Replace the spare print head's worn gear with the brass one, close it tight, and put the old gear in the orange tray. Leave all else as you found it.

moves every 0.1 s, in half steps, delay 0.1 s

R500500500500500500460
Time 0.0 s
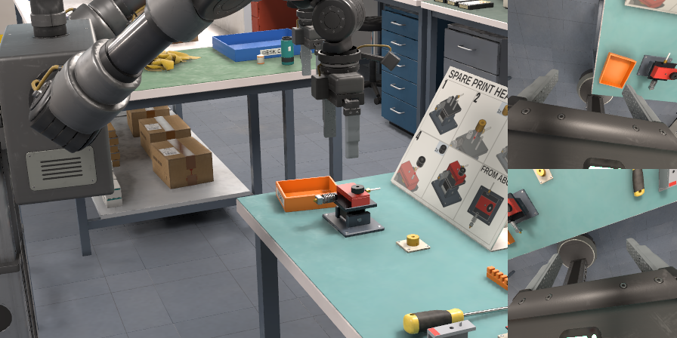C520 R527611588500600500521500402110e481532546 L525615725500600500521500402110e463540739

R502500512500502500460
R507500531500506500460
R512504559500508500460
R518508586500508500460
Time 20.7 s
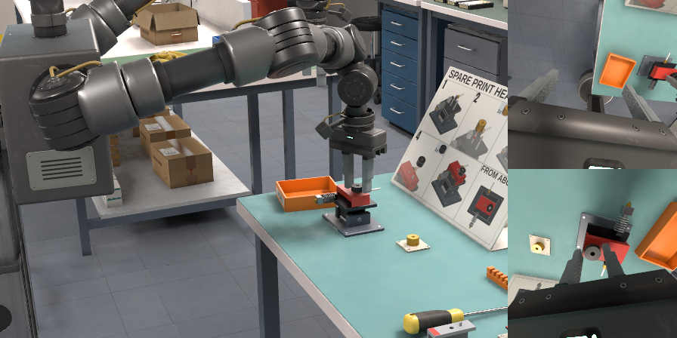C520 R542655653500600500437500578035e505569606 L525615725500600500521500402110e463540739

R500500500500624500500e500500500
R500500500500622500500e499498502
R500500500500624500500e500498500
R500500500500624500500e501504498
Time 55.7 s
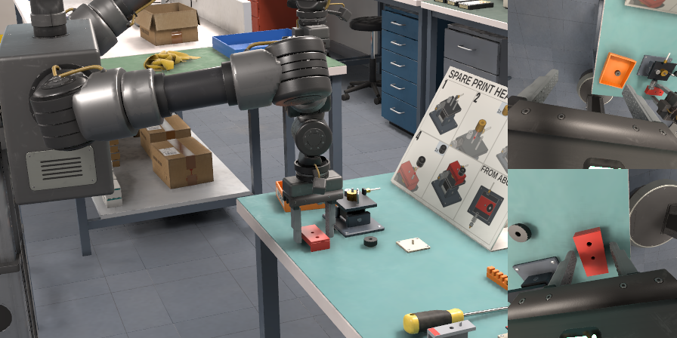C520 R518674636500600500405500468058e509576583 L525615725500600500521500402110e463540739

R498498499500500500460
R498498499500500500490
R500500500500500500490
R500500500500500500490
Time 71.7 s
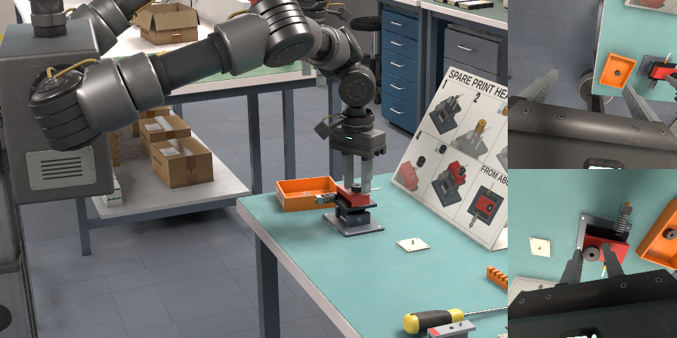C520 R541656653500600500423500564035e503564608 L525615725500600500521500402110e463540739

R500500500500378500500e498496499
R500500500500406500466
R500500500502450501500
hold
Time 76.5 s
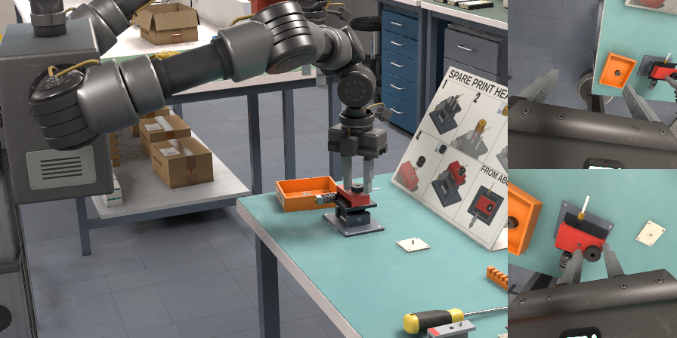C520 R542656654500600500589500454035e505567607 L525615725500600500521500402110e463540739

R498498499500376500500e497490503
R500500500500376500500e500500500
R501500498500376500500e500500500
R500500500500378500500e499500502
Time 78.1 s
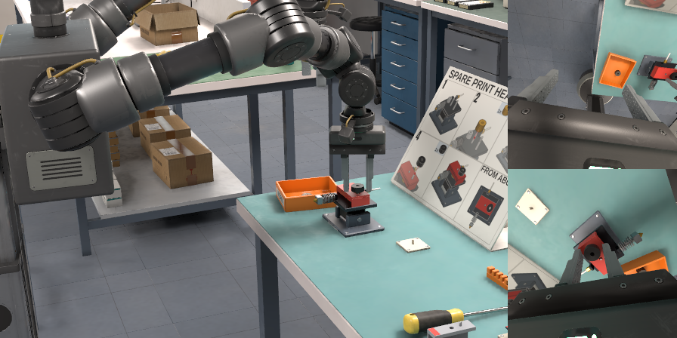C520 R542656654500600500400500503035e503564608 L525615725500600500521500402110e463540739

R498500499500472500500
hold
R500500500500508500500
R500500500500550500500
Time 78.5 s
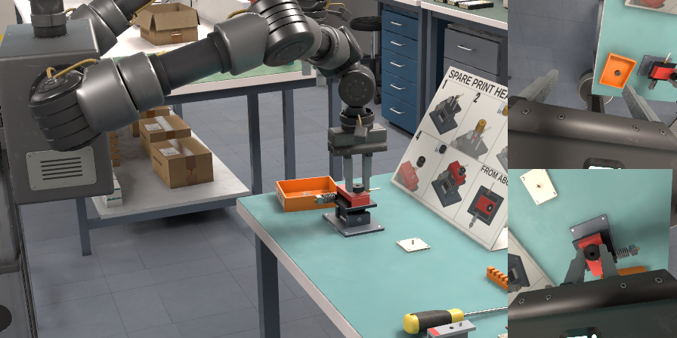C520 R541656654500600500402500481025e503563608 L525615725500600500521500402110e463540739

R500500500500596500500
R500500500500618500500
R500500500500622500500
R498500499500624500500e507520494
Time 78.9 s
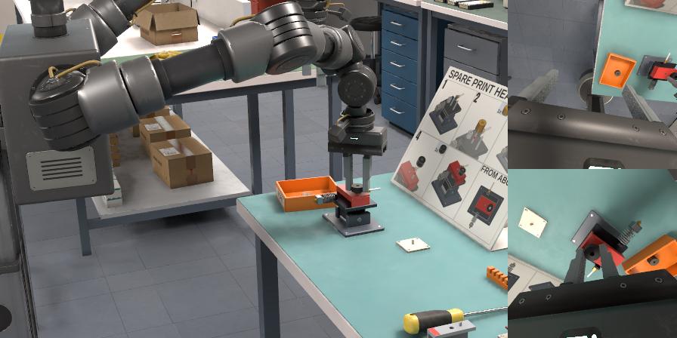C520 R542656654500600500412500547025e504567607 L525615725500600500521500402110e463540739

R498500499500624500500e502506494
R498500499500624500500e501502498
R497500501500622500500e500502500
R497500501500624500500e499498502
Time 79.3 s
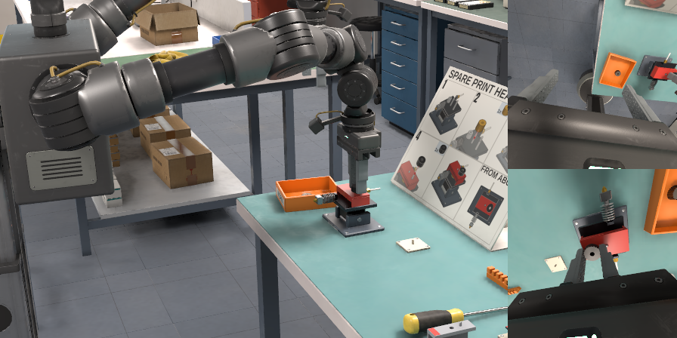C520 R542656653500600500482500598025e505570606 L525615725500600500521500402110e463540739

R497500501500624500500e500500500
R497500501500622500500e500500500
R497500501500624500500e501502498
R497500501500624500500e500500504
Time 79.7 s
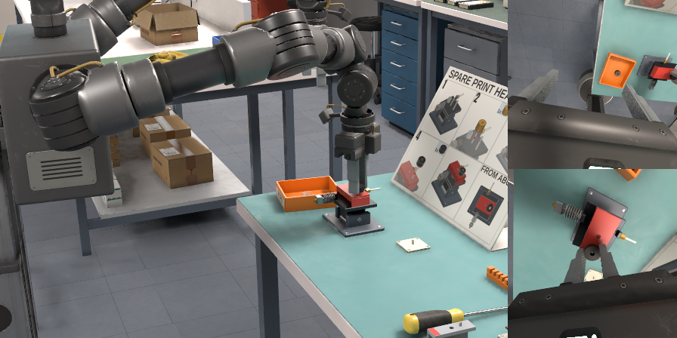C520 R542656653500600500565500576025e505570606 L525615725500600500521500402110e463540739

R499500502500624500500e499498502
R499500502500624500500e499500502
R499500502500622500500e501506503
R499500502500624500500e500500500
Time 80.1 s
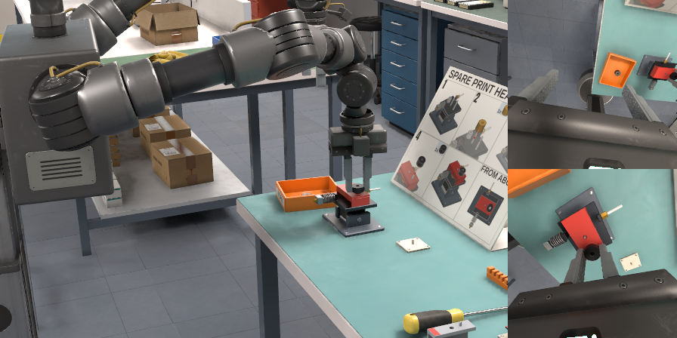C520 R542656653500600500600500496025e505570606 L525615725500600500521500402110e463540739

R499502502500624500500e498496504
R499502502500622500500e499500502
R501502503500624500500e501506498
R501502503500624500500
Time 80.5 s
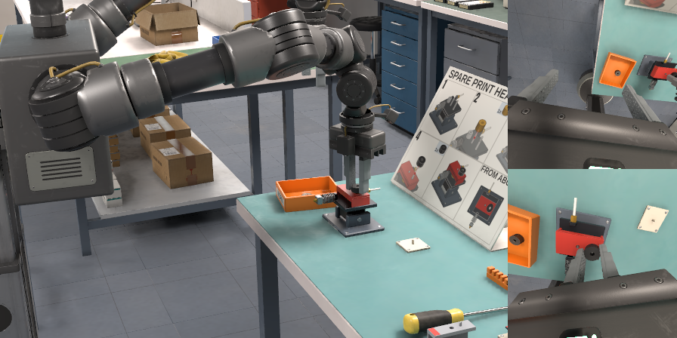C520 R541656653500600500560500420025e505570606 L525615725500600500521500402110e463540739

R501502503500618500500
R501502503500572500500
R502500501500530500500
hold
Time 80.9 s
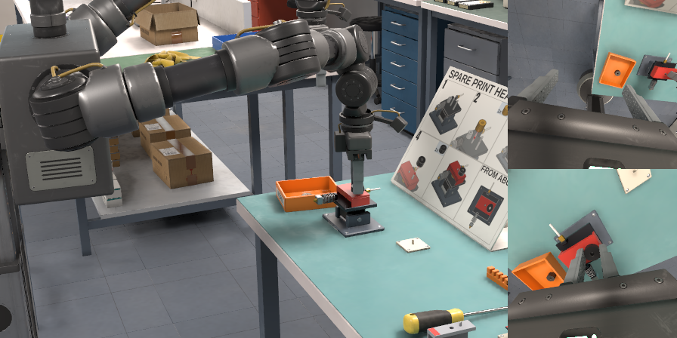C520 R541656653500600500497500400025e506573606 L525615725500600500521500402110e463540739

hold
hold
R502500501500498500510
hold
hold
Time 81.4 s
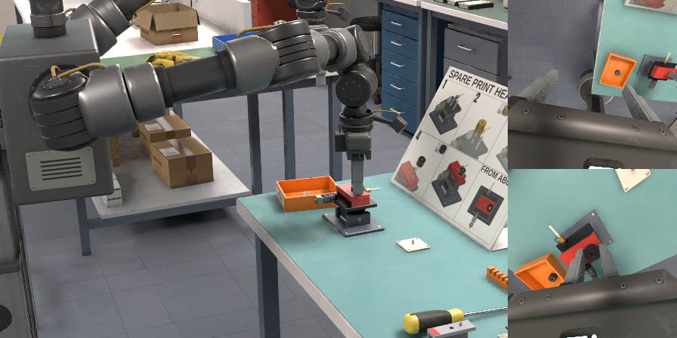C520 R541656653500600500496500400026e506574606 L525615725500600500521500402110e463540739

R500502500
R498500499500472500500
R498500499500426500500e496480505
R500498500500390500500
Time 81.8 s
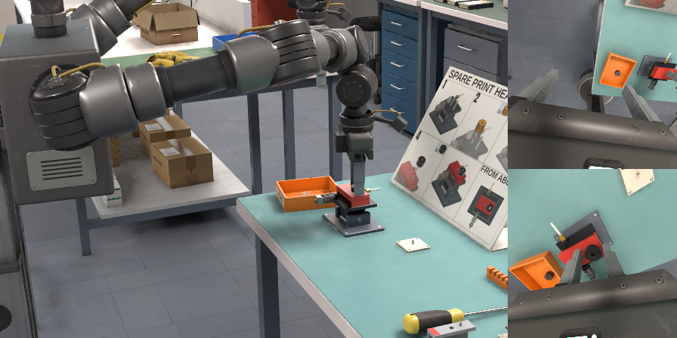C520 R541656654500600500511500401035e506573606 L525615725500600500521500402110e463540739

R500498500500376500500
R498500499500378500500
R500500500500378500500e489466506
R500498500500376500500
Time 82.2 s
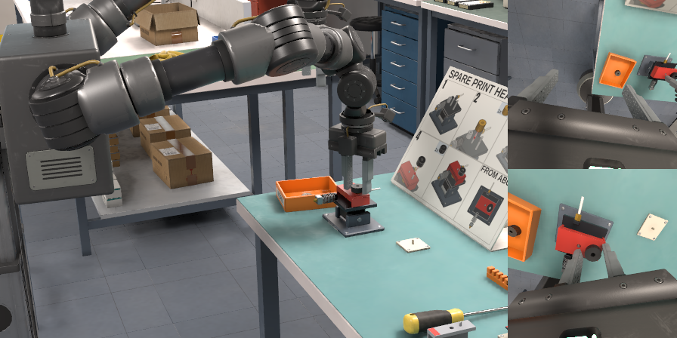C520 R541656654500600500583500445035e505568607 L525615725500600500521500402110e463540739

R500496500500378500500e494484504
R498498499500376500500e500498500
R501502498500378500500e501502498
R500502500500378500500e499498497
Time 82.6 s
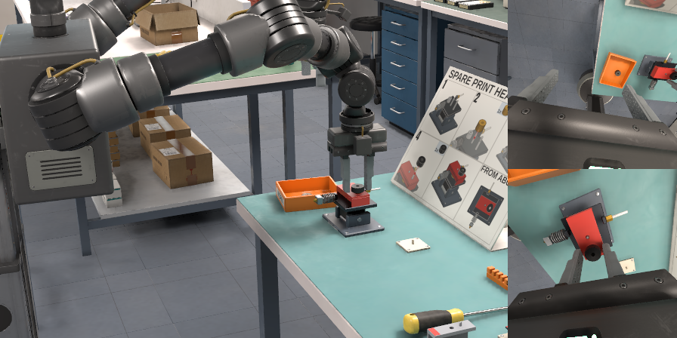C520 R541656654500600500595500531035e503564608 L525615725500600500521500402110e463540739

R500500500500378500500e498496499
R500498500500378500500e499498502
R500498500500376500500e500500500
R500500500500378500500e499498497
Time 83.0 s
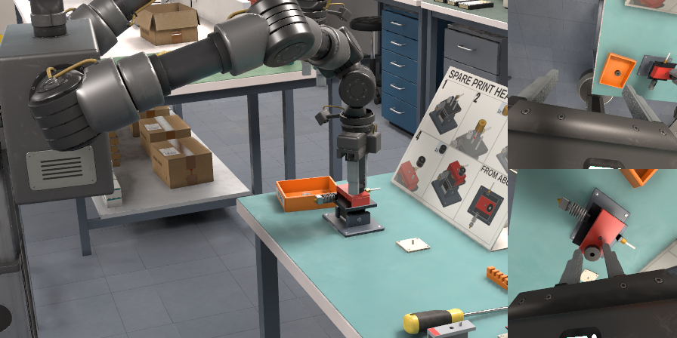C520 R541656653500600500536500593035e503564608 L525615725500600500521500402110e463540739

R500500500500376500500e501502498
R500498500500378500500e501502498
R500498500500376500500e501502498
R500500500500376500500
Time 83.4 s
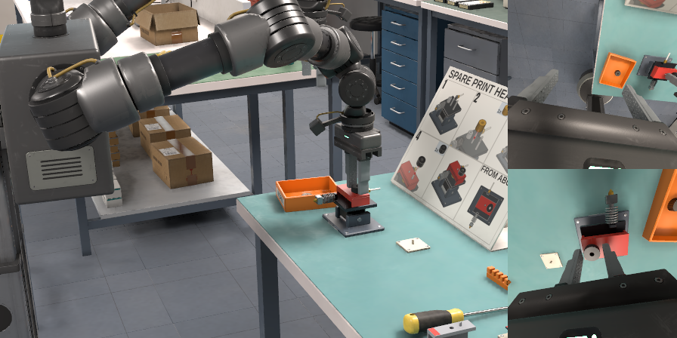C520 R542656653500600500450500586035e503564608 L525615725500600500521500402110e463540739

R500500500500376500500e498496499
R500500500500376500500e501502498
R500500500500378500500e502502496
R500498500500402500465
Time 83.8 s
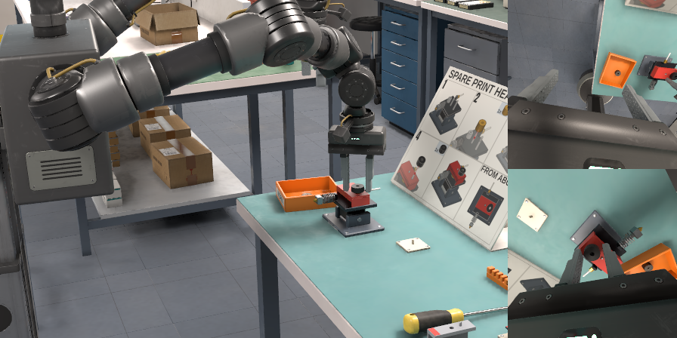C520 R542656654500600500401500514035e503564608 L525615725500600500521500402110e463540739

R498498499500450500500
R497500501500486500500
R500500500
hold
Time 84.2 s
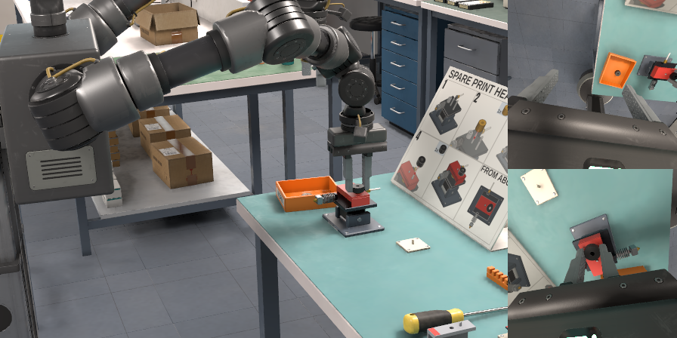C520 R541656654500600500402500481025e503563608 L525615725500600500521500402110e463540739

hold
R500500500500528500500
R500500500502574501500
R500500500502610501500
R500500500500620500500
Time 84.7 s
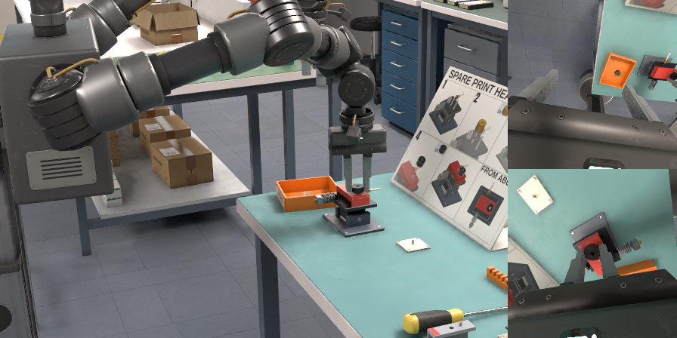C520 R542656654500600500400500505025e503564608 L525615725500600500521500402110e463540739

R498500499500624500500
R498500499502622501500e507520494
R498500499502624501500e502504494
R497500501500624500500e500502500
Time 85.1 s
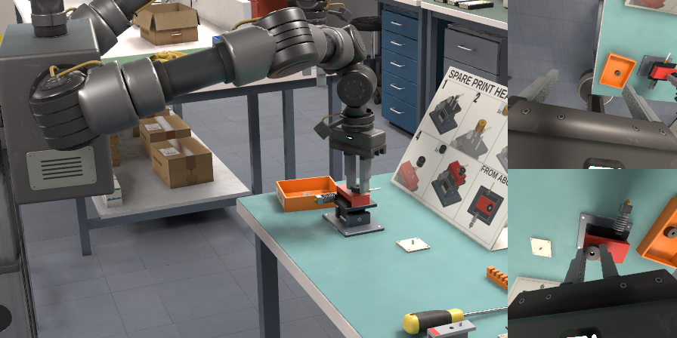C520 R542656653500600500441500581025e505569606 L525615725500600500521500402110e463540739

R497500501500624500500e501506498
R497500501500622500500e501504498
R497500501500624500500e499496497
R497500501500622500500e500498496
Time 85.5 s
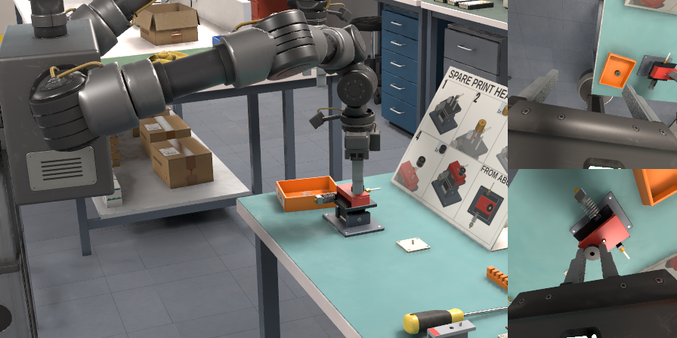C520 R542656653500600499526501596025e505570607 L525615725500600500521500402110e463540739

R497500501501624498500e502502496
R499500502501624498500e501502498
R499500502500624500500e500502500
R499500502500622500500e499498502
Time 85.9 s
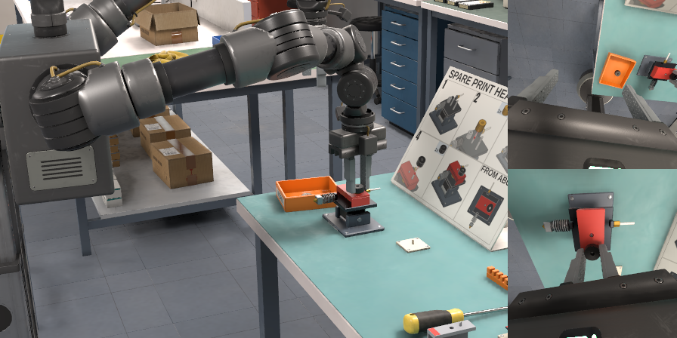C520 R542656653500600500592500539025e505570606 L525615725500600500521500402110e463540739

R499500502501622498500e501498498
R499502502501622498500e501500498
R499502502501624498500e501500498
R499502502500624500500e500500500
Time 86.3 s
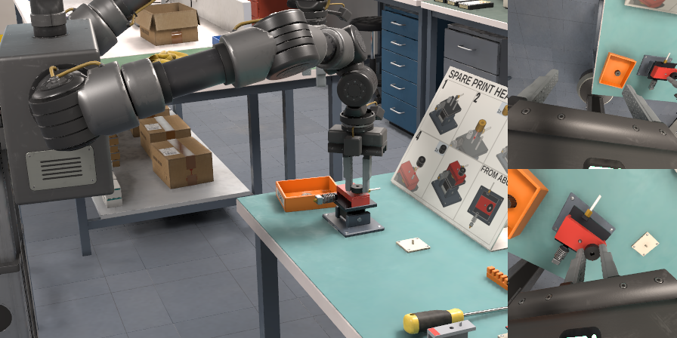C520 R541656653500600500588500453025e505570606 L525615725500600500521500402110e463540739

R501502503500624500500
R501502503500624500500e503516497
R501502503500598500500
R502500501500550500500
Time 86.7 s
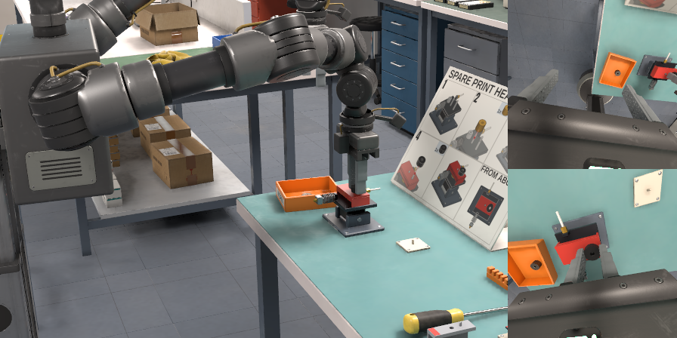C520 R541656653500600500519500402025e506571606 L525615725500600500521500402110e463540739

hold
hold
hold
R502500501500500500510
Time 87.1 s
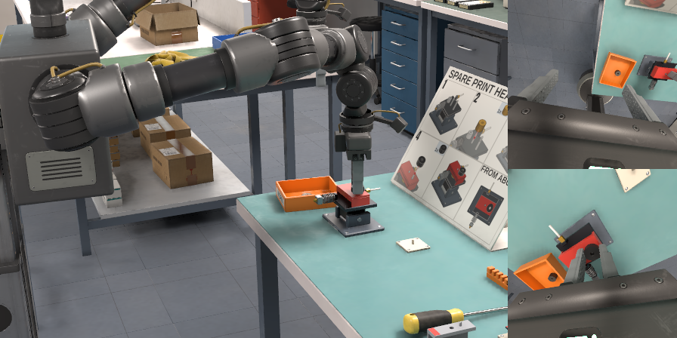C520 R541656653500600500497500400025e506572606 L525615725500600500521500402110e463540739

hold
hold
R500500500
R498500499500490500500
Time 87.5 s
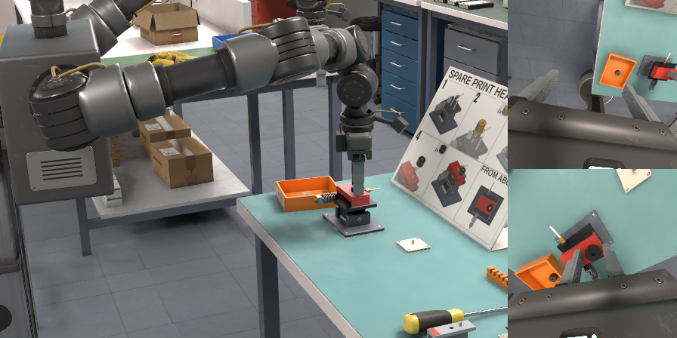C520 R542656654500600500496500400035e506573606 L525615726500600500521500402110e463540739

R498500499500452500500
R500498500500410500500
R500498500500388500500
R500500500500384500500e491470505
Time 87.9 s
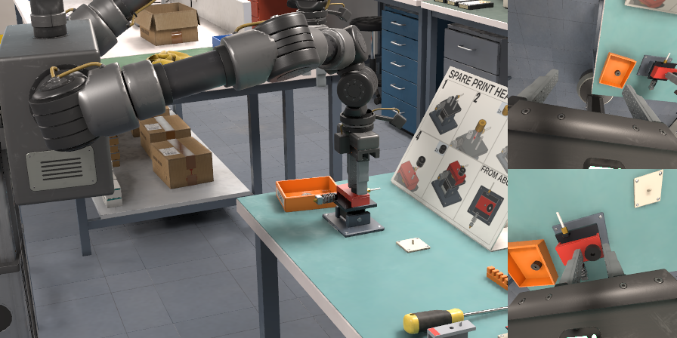C520 R542656654500600500539500408035e506571606 L525615725500600500521500402110e463540739

R500500500501384498500
R498498499501384498500
R498498499500384500500
R501500498500382500500e495488507
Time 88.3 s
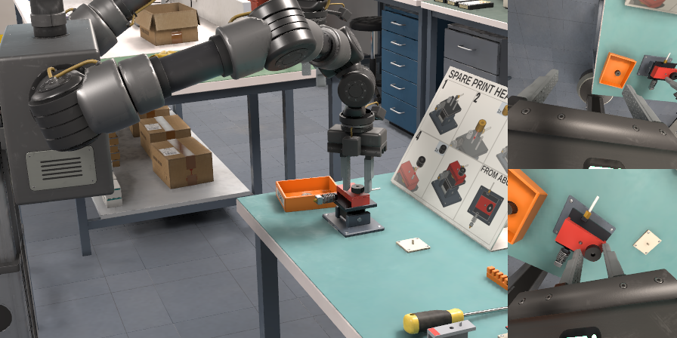C520 R541656654500600500595500469035e504565607 L525615725500600500521500402110e463540739

R500500500500384500500e499498502
R500500500500384500500e500500500
R500500500500384500500e500502500
R500500500500384500500e500502500
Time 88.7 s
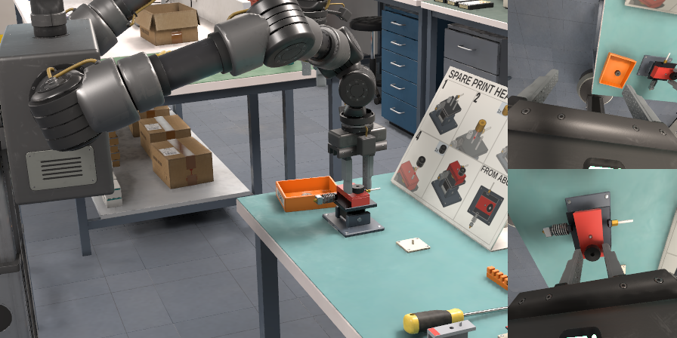C520 R541656653500600500586500550035e503564608 L525615725500600500521500402110e463540739

R500498500501382498500e501500503
R500498500501382498500e501498498
R500500500500384500500e500500500
R500500500500384500500e499500502
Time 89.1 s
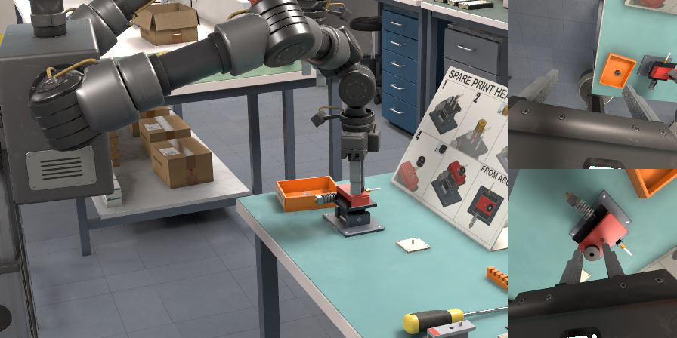C520 R541656654500600500518500598035e503564608 L525615725500600500521500402110e463540739

R500500500500384500500e500502500
R498500499500384500500e501502498
R500498500500384500500e499498502
R500500500500382500500e498496499
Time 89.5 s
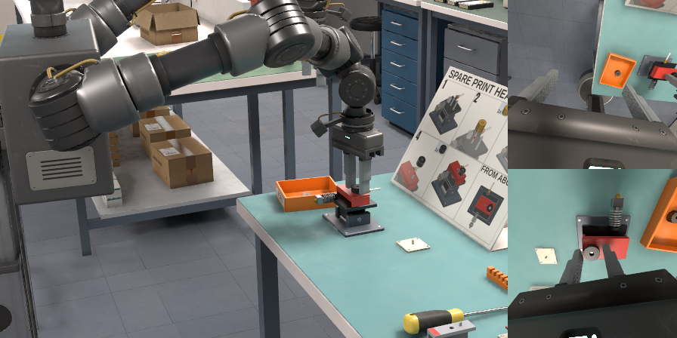C520 R541656654500600500439500579035e503564608 L525615725500600500521500402110e463540739

R500498500500382500500e500500500
R498500499500384500500e501500498
R500500500500384500500e501502498
R500500500500384500500e499498497
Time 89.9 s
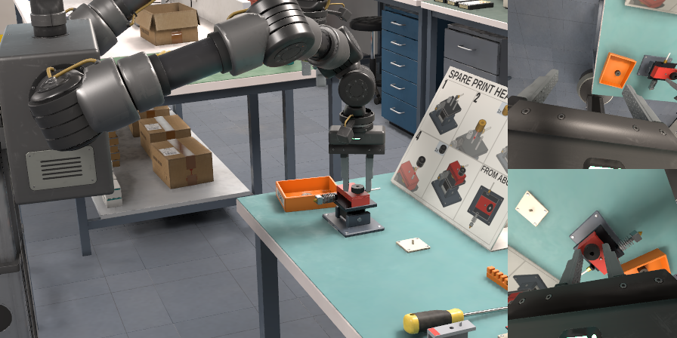C520 R541656654500600500400500506035e503564608 L525615725500600500521500402110e463540739

R500498500500382500500e498496499
R500498500500384500500
R500500500500382500500
R498500499500392500466
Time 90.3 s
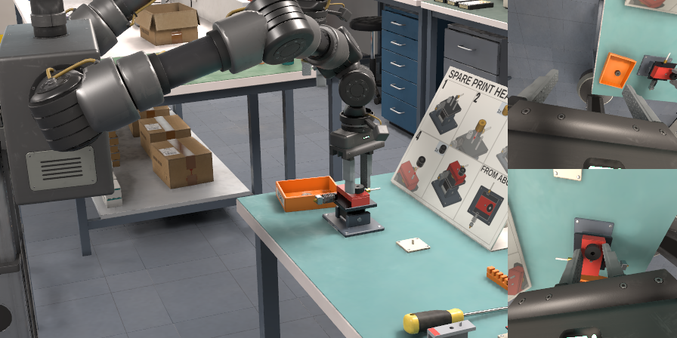C520 R542656654500600500429500429035e503562608 L525615725500600500521500402110e463540739

R498498499500430500500
R500498500500472500500
hold
hold
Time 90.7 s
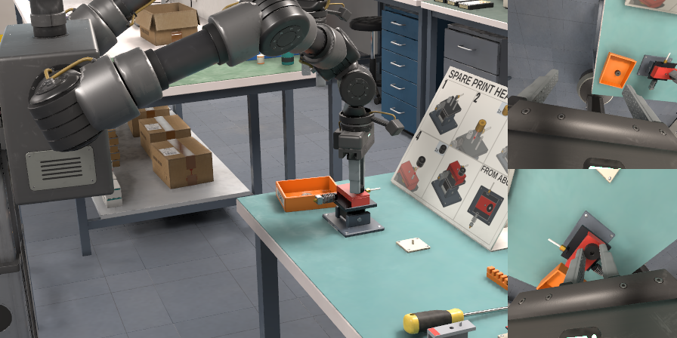C520 R541656653500600500465500406025e501559610 L525615725500600500521500402110e463540739

hold
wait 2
R502502501500548500500
R502502501500596500500
R500502500500614500500
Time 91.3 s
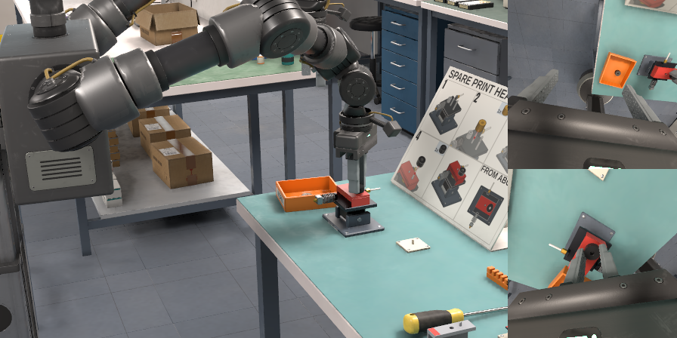C520 R541656653500600500445500417025e501560610 L525615725500600500521500402110e463540739

R500502500500618500500
R500502500500618500500
R500502500502620501500
R500502500502620501500
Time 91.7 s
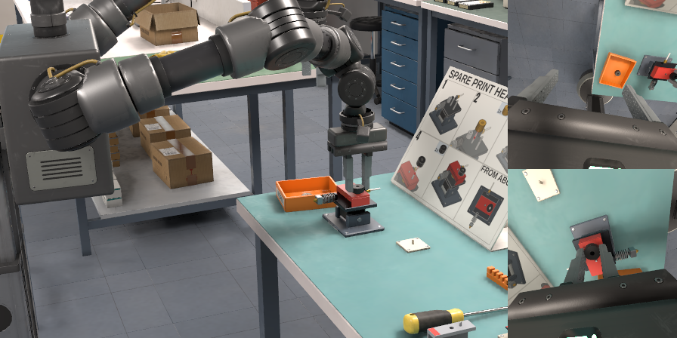C520 R541656654500600500401500486025e504565608 L525615725500600500521500402110e463540739

R500502500500618500500
R500502500500616500500e503512497
R498502499500618500500e501500498
R498502499500618500500e501500498
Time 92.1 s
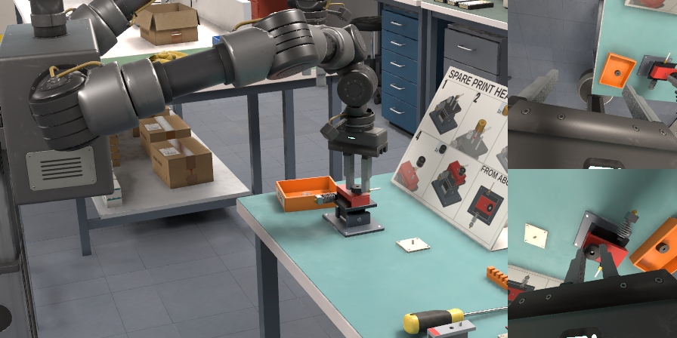C520 R542656654500600500424500565025e505570606 L525615725500600500521500402110e463540739

R498502499500616500500e501502498
R497502501500618500500e501504503
R497502501500616500500e501502503
R497502501500616500500e500498500
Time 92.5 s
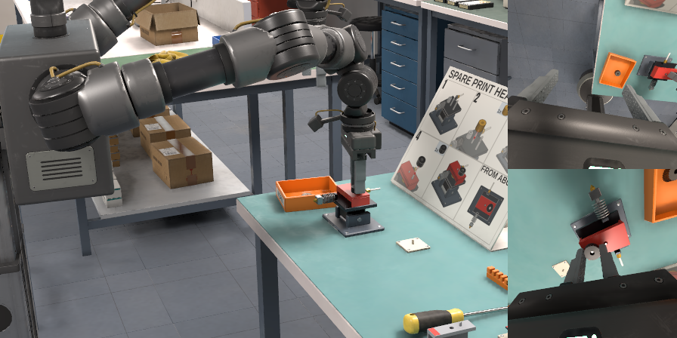C520 R542656653500600500500500600025e505570606 L525615725500600500521500402110e463540739

R497502501500616500500e500500500
R497502501500616500500e501504503
R497502501500616500500e500502504
R499502502500618500500e500504504
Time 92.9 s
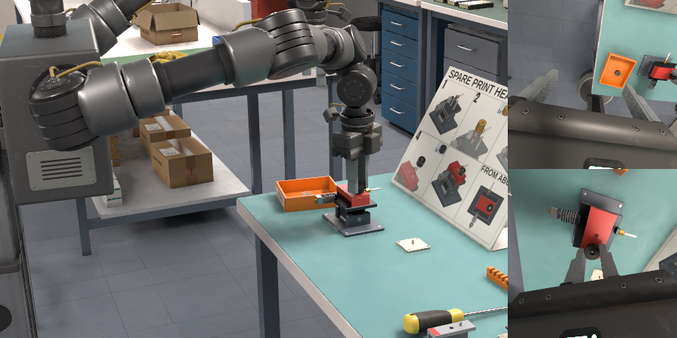C520 R542656653500600500575500567025e505570606 L525615725500600500521500402110e463540739

R499502502499618502500e499504502
R499502502500618500500e500502500
R499502502500616500500e498496504
R499502502502616501500e500498504
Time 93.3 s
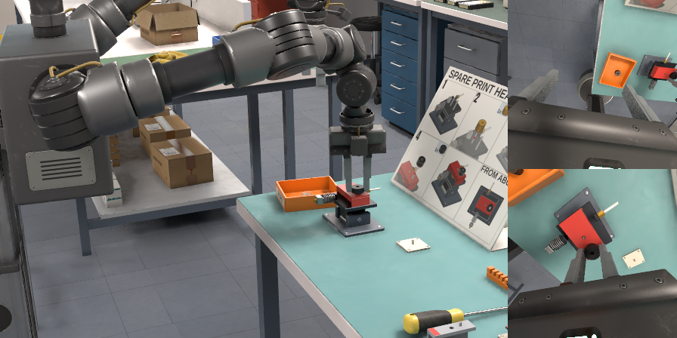C520 R541656653500600500599500488025e505570606 L525615725500600500521500402110e463540739

R499502502502618501500e502504501
R499502502500618500500e500502500
R499502502500618500500
R497502501502620501500e504514495
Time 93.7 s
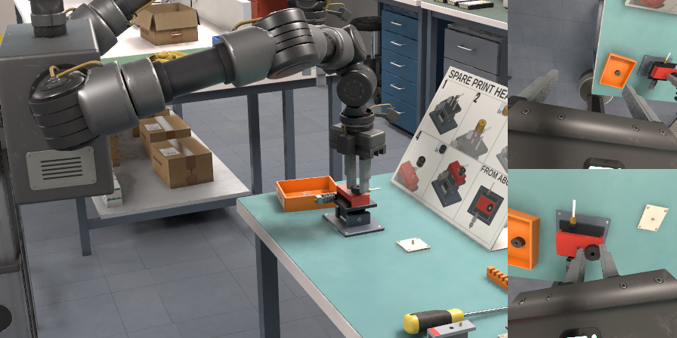C520 R542656653500600500557499418025e505569606 L525615725500600500521500402110e463540739

R497502501502610501500e503510497
R497502501500574500500
R499502502500530500500
hold
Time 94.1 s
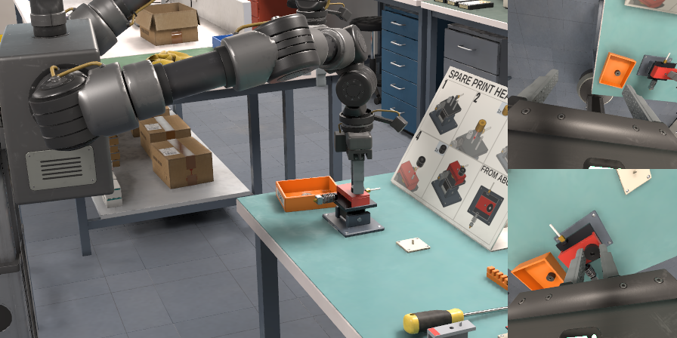C520 R541656653500600500498500400025e506572606 L525615725500600500521500402110e463540739

hold
R499502502500502500521
hold
hold
hold
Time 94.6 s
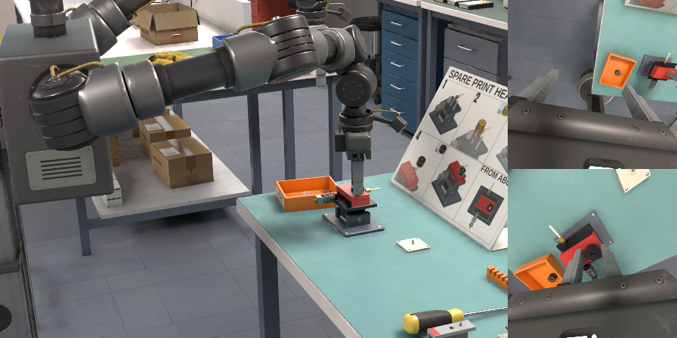C520 R541656654500600500497500400037e506572606 L525615725500600500521500402110e463540739

R501498498
hold
R501490498
R500476500
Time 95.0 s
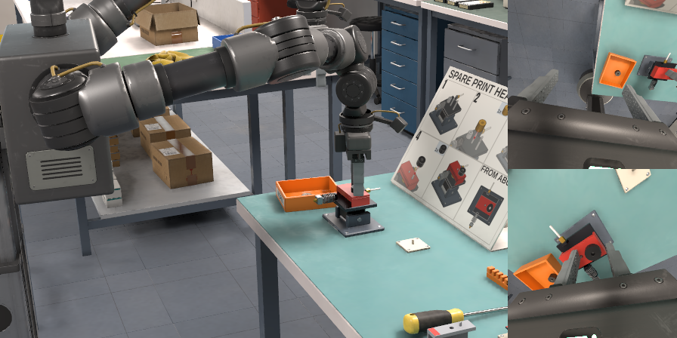C520 R541656654500600500496500400046e506572606 L525615725500600500521500402110e463540739

R500454500
R500432500e486446503
R498416499e479432504
R497416501e476436510
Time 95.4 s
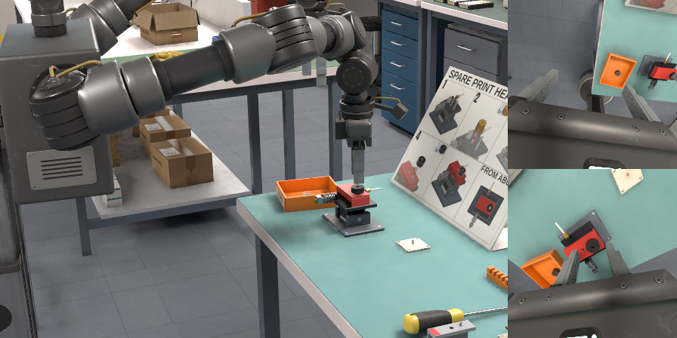C520 R542647654500600500496500400046e504565606 L525615725500600500521500402110e463540739

R497428501e476446510
R500450500e482458508
R501474498
R502488501
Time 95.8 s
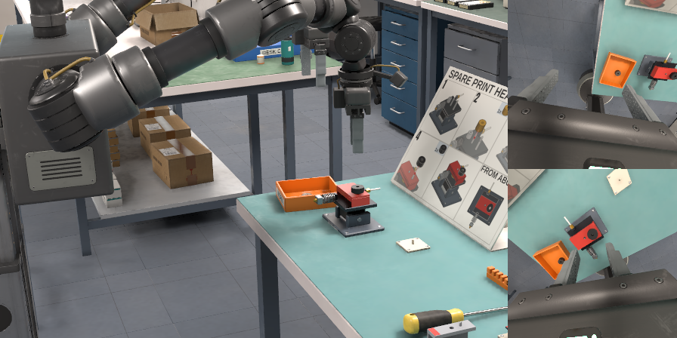C520 R541633654500600500497500400046e500554608 L525615725500600500521500402110e463540739

R500498500
hold
hold
hold
